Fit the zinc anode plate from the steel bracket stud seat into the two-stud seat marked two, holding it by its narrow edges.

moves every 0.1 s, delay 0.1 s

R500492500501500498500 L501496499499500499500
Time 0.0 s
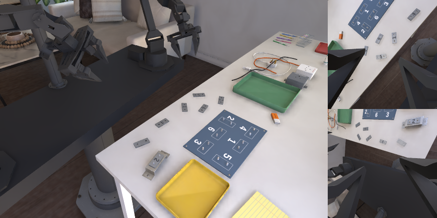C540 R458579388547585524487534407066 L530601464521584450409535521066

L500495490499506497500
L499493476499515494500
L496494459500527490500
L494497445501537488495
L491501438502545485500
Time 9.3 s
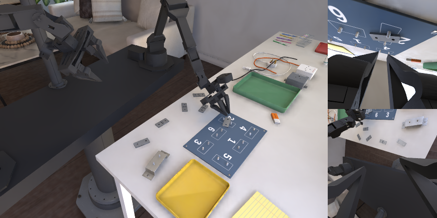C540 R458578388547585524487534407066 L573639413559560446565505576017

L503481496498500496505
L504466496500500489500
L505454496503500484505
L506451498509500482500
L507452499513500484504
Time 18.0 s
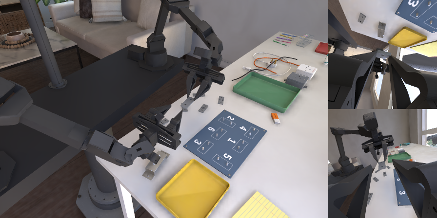C540 R512601375554498584584499446040 L527604394453557433584506446024

hold
hold
hold
hold
R503495508499499498497
R504499515496497498497
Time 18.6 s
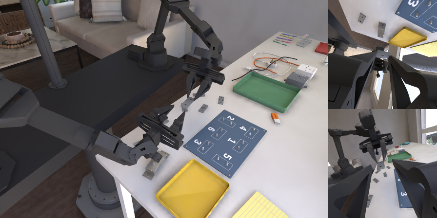C540 R514602377555497583583501445040 L527604394453557433584506446024

R506503522494496498500
R508505525493495498500
R510505525495496498500
R511503524
R512501521
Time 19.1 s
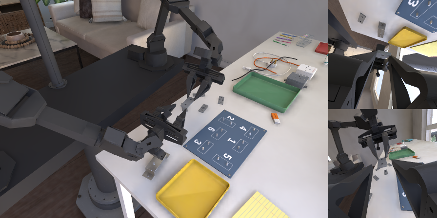C540 R516606383551503586586497449037 L527604394453557433584506446024

R512498519
R511496516
R510494513
R508493511
R507492509
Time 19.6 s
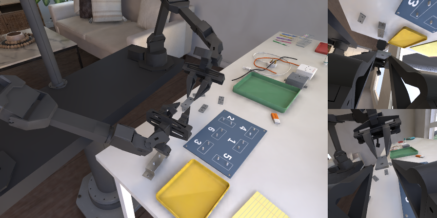C540 R519610390550504586587497450037 L527604394453557433584506446024

hold
R504490504
hold
hold
hold
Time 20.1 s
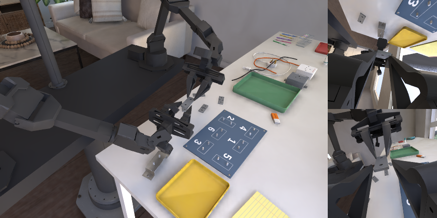C540 R521610392550504586587497450037 L527604394453557433584506446024

R502489502501500497480
hold
hold
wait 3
R502489501501500498490 L499492498498500500534
hold
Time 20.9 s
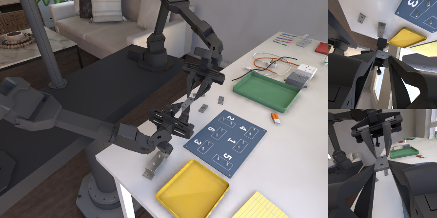C540 R521611392550504586587496450024 L527604394453558433584506446026

hold
L499492498
R502487501499500494500
R502487501495500487500
R502487501488499476500
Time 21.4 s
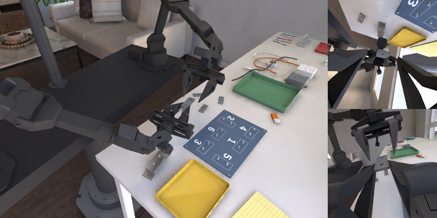C540 R521611392550504586587495450024 L527604393453557433584506446058

R502487501482499466500
R502488501476498457500
R502487501472497449500
R502487501469497444500
R502486501467497440500
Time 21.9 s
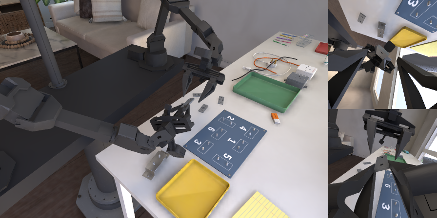C540 R521611392550505587571441463024 L527604393453557433584506446058

R502487501466497438500
R502486501465497437500
R502486501464497437500
R502485501464497437500
R501484501464497437500
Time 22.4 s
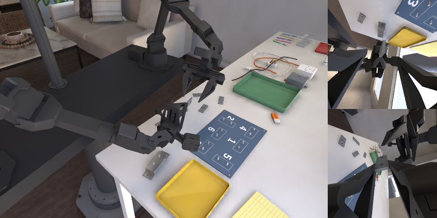C540 R521612392550507586500400508024 L527604393453557433584506446058

R501483501465496437500
R500482502465496438500
R500481501467497439500
R500480501469497444500
R500478501473498450500
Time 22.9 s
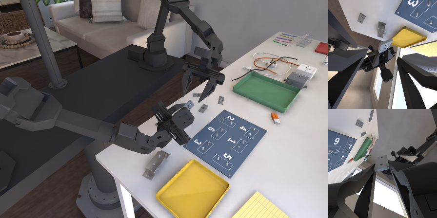C540 R521613392552508585429448548024 L527604393453557433584506446058

R500477502479498459500
R500475502484498468500
R500474502490499477500
R500474502494499484500
R500474501497500489500
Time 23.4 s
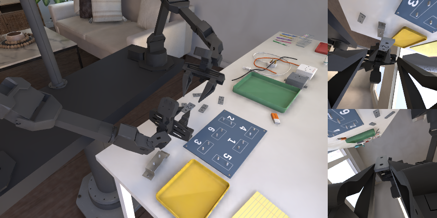C540 R521614392552508585415498553024 L527604393453557433584506446058

hold
hold
hold
hold
R501472502501500495500 L499494496497501502490
L499497494495502503484
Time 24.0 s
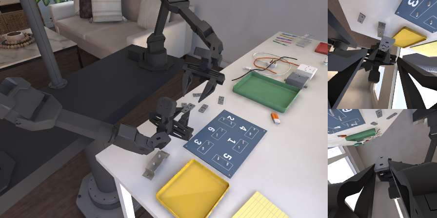C540 R521615392553509585415502553024 L527604393453557433584506446058

L499501492494502504500
L499503491494502504494
L499503490
L498503490
L498500491
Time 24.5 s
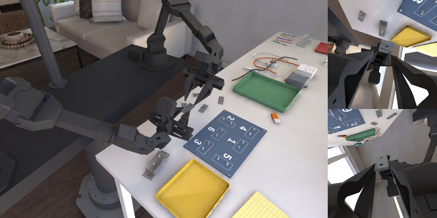C540 R521615392553509585415502553024 L526607391449552432582508444036

L498498493
L499496494
hold
hold
hold
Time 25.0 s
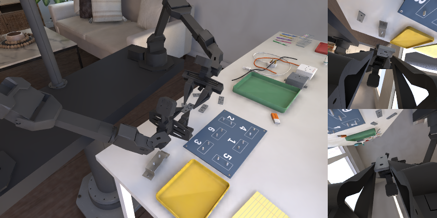C540 R521615392553509585415502553024 L525610390448552432582508444036

hold
L501494496497499499497
L502495496497499499481
hold
R500473502
hold
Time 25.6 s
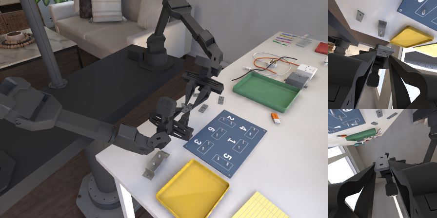C540 R521615392553509585415503553024 L526610390449551431582507444024

hold
L501496497499500500490
hold
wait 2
L501496498499499500510
L501495498499499500507
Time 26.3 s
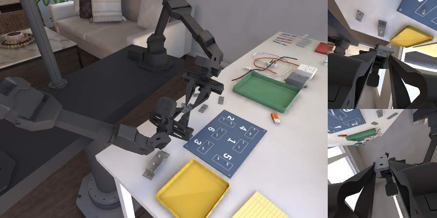C540 R521615392553509584415503553024 L526610389449551431582507444024

L501495498
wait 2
L501496498
hold
L501497498
L501496498499500500500
hold
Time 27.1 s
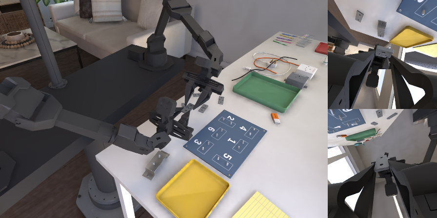C540 R521615392553509585415503553024 L526610389449551431582507444031

hold
L500495498
L500495498499500500486
hold
hold
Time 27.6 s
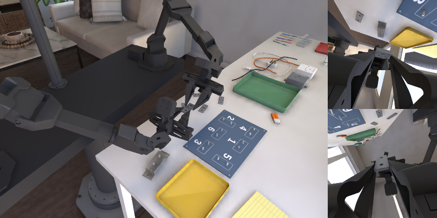C540 R521615392553509584415503553024 L526611389448552432582508444024

hold
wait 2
R500473503501500495514 L501494498498500500490
hold
hold
R500473502
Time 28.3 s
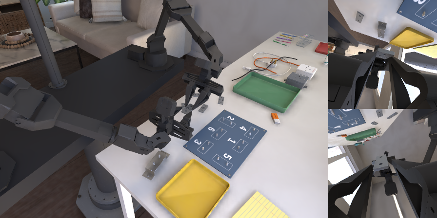C540 R521615392553508584415503553038 L526611389448552432582508444024

R498470498500500495503 L502488501
R494464491498502495500 L504479506496500498500
R489456481497504496503 L508475511497499497500
R485447471497506496500 L512476514499496496500
R482444463499508497503 L514474514502493494500
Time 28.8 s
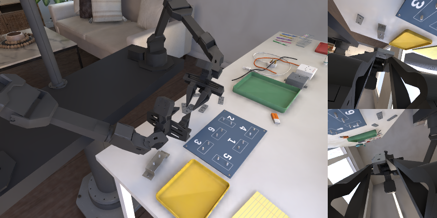C540 R519614390554511583416502554044 L527613391449553432582509444024

R478446457500510499500 L515475513506489493500
R477450455501511500500 L516477512510485491500
R477453456501511500500 L518479513512482489500
R480458462501509499505 L519480513513478488500
R483463469501507499500 L521481514513475486500
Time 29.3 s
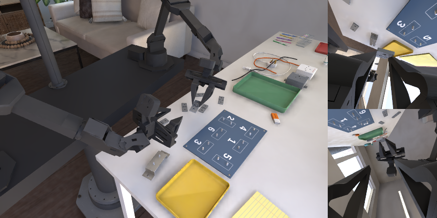C540 R511604374563515576423499564052 L533614396464568436591511461024

R488468478501505498500 L523481514512471485500
R492472486 L524481514510470483500
L524481513507469482500
L525482513503468481500
L525483512500469481500
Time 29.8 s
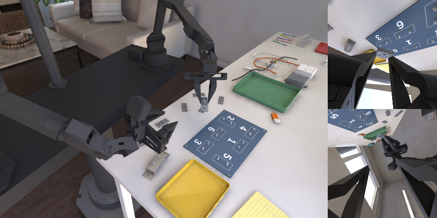C540 R507602368566516573426496567052 L542618403501584446600500503024

R498475499 L524483511497471481500
R498475499500501495500 L523489511495473482500
L523499511495476483500
L522503510493478484500
L522504510492481484500
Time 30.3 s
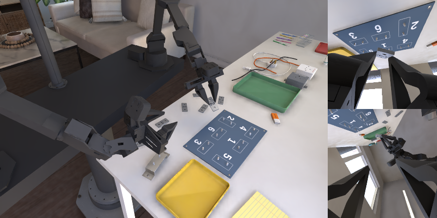C540 R507602368566516573426496568052 L552622408539581456588481544024

L523507510490483486500
L524510510488485487500
L524511510486487490500
L524513509484490492500
L524514509484493496500
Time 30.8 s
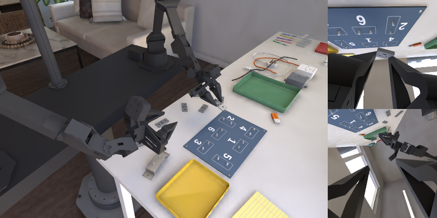C540 R507602368566516573427496568052 L561626413562566458569478569024

L523516508484496500500
L520517506485498503500
L518518504486499505500
L516516501489500506500
L515513497491500506500
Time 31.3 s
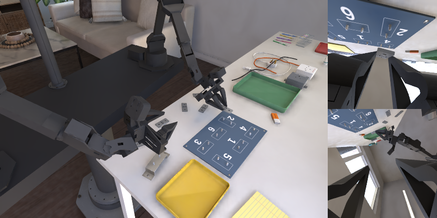C540 R507602368566516573427496568052 L569633415564557449564497577024

L514509495493501504500
L512506494495500502500
L510502494
L507499495
hold
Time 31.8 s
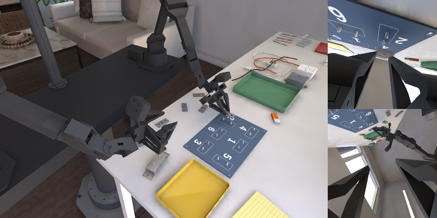C540 R507602368566516573427496568052 L573639415561557445563506577024

hold
hold
L504493496
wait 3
L502496495
L502500493498500499500
L502502493
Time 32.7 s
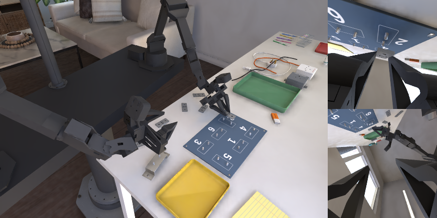C540 R507602368566516573427496568052 L573639414561557445563506577024

L502502493497500498500
L503500493
L503498494
L503496494
hold
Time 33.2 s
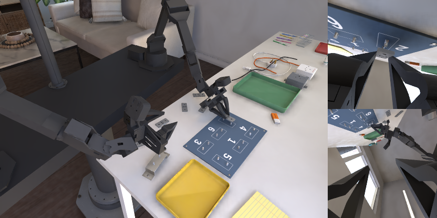C540 R507602368566516573427496568052 L573643413561557445563507577024

L502494495
L502493495
hold
hold
L502495495499500499500
L502497495
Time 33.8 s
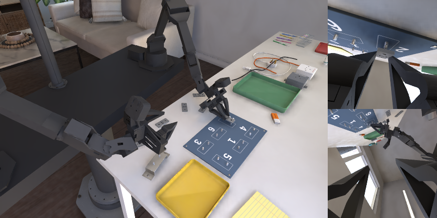C540 R507602368566516573427496568052 L573643413561557445563507577024

L502498495
L502497495
L502496495499500499500
L503496495
L502497495
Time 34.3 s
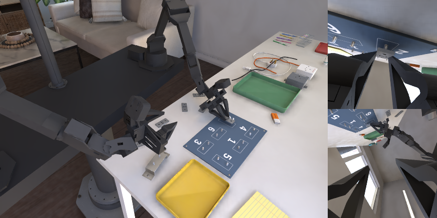C540 R507602368566516573427496568052 L573645413561557445563507577024

L502498495
L502498496
L502499496
L502498495499500499500
L502499495
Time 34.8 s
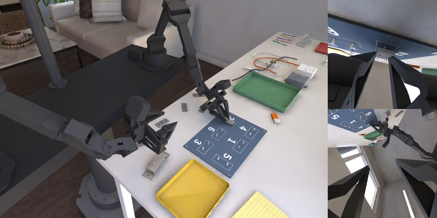C540 R507602368566516573427496568052 L574646413561558445563506577024

L502498495499500499500
L502497495
L502496495499500499500
hold
hold
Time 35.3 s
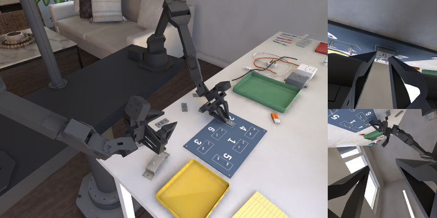C540 R507602368566516573427496568052 L574647413561558446563506577024

L501497496
hold
hold
L501497496499501499511
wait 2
L503497497
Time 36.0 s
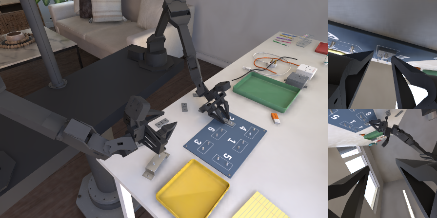C540 R507602368566516573427496568052 L573647412560558445564506577035

L502495498499499500503
L500482499498499499500
L498467502497499499504
L493455506496499499500
L489443510495499498503
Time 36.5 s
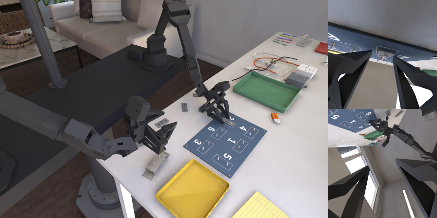C540 R507602368566516573427496568052 L573647413560559447563505577042

L482436513
L476437518495499498504
L473443520496499498500
L474450521496499499503
L477459518496500499500
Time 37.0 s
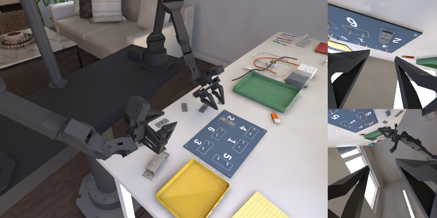C540 R507602368566516573427496568052 L565633421561559447563505578052

L482465515
L489472509
L494476504
L498479501
L500480499497500497500
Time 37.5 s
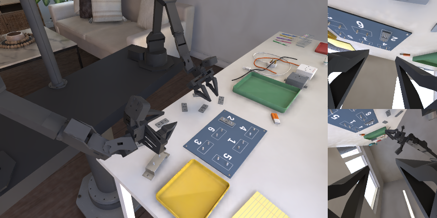C540 R507602368566516573427496568052 L559628426560560447563506578052

hold
hold
hold
hold
hold
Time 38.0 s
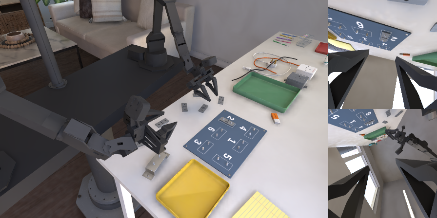C540 R507602368567516573427496568052 L559628426560560447563506578052

hold
hold
hold
hold
hold
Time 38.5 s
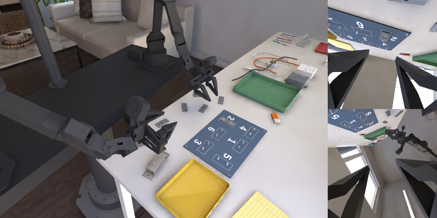C540 R507602368567516573427496568052 L559628426560560447563506578052

done
